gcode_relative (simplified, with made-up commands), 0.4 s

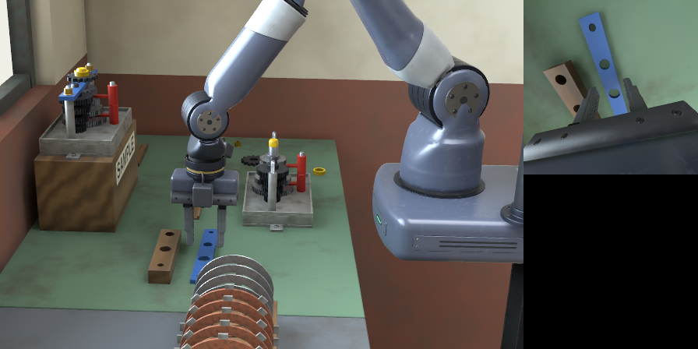R 479 113 36, 0 0 -100, -100 4 0, 42. Camera 368 1437 669, 1 -93 -36, -100 -2 2

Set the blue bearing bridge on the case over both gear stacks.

G91 G1 X1.1 Y-0.6 Z-20.9 A0.0 B0.0 C0.0 S37.0
